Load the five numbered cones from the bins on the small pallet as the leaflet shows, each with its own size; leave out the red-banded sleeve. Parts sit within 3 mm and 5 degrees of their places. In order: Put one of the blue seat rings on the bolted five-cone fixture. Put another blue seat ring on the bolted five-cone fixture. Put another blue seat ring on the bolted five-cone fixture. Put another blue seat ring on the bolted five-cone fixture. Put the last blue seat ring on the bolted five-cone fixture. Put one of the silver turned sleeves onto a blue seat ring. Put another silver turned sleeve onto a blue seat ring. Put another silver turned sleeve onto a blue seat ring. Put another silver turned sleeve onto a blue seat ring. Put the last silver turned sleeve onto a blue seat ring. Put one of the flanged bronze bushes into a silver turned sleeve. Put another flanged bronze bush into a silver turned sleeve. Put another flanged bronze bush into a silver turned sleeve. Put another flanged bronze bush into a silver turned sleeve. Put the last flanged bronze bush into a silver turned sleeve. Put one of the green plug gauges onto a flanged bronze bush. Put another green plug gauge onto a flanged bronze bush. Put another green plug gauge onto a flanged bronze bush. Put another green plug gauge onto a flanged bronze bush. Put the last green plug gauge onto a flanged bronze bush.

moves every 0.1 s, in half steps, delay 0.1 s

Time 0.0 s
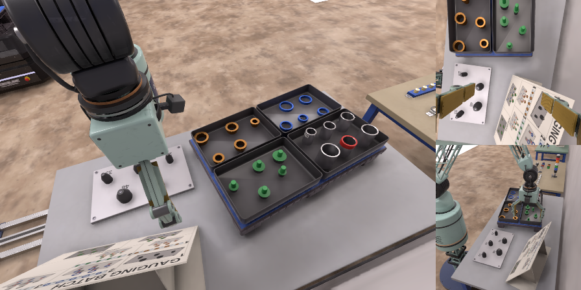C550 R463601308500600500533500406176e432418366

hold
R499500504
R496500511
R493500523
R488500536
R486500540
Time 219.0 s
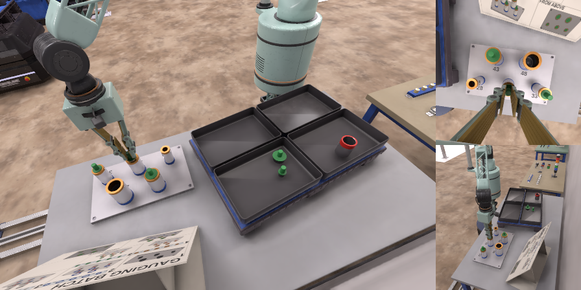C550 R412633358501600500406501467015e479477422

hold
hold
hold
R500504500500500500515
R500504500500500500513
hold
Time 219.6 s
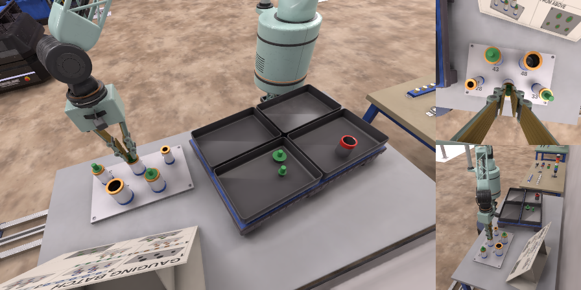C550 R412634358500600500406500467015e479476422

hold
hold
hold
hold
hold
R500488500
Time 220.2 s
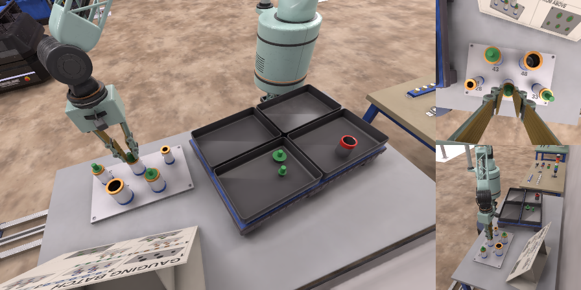C550 R412634358500600500406500467028e479477422

R500474500
R503450499
R507432499
R527424496
R551430492
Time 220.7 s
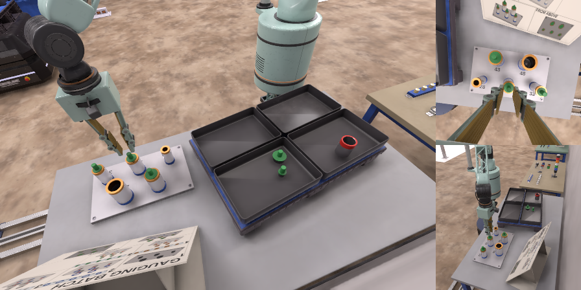C550 R414620357500600499406499467028e484467425

R576448487
R596466487
R605484484
R608494483
R608504483
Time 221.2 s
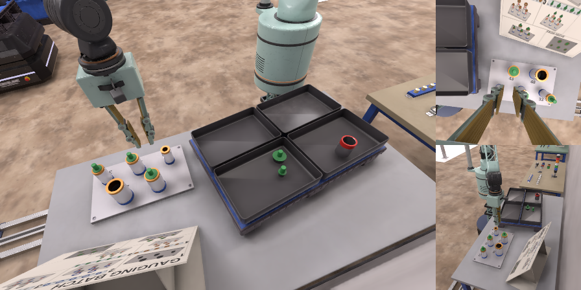C550 R443612353499600499406498467028e500452423

R608508483
R607510485
R608510483
R608510483
R606510482
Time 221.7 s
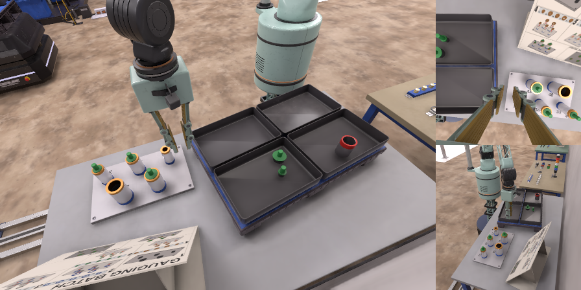C550 R469614349499600500406499467028e516445418

R605510484
R607510485
R607510485
R607510485
R608510483
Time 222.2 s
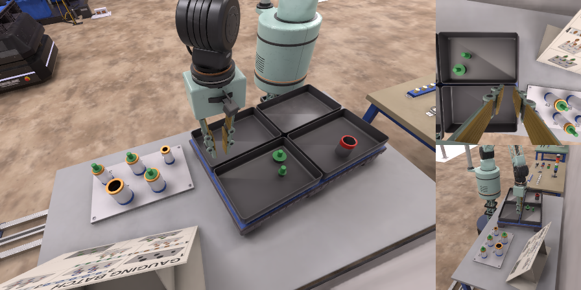C550 R499617344499600500406499467028e532441412

R606510482
R605510484
R607512487
R601516484
R592518485
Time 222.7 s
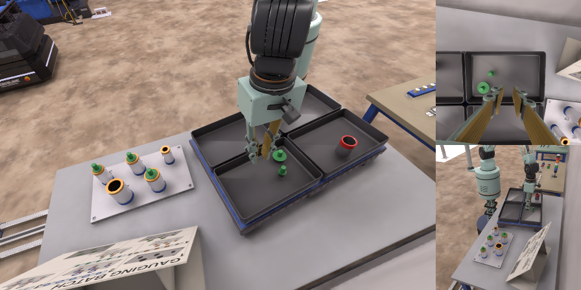C550 R527620340499600500406499467028e549440406

R575522489
R558520491
R533518494
R516516498
R504510500
